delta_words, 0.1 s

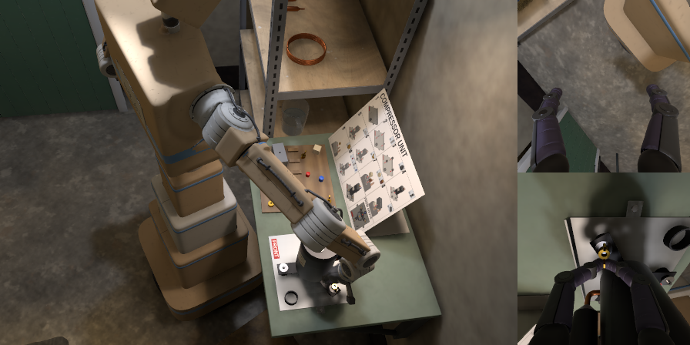R 281 1326 476, -6 99 16, -99 -5 -10, 0, tips 0 -6 145, 0 7 145. L -326 1539 1210, 3 100 9, -26 9 -96, 126, tips 0 74 146, 0 -73 147. Base. Camera 2181, 3 84 55, 100 -4 0

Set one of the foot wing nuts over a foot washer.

R up 1 near 1 tipaway 0t500505498i500492497 L right 0 tipaway 0t500501500i500500500 B500500500
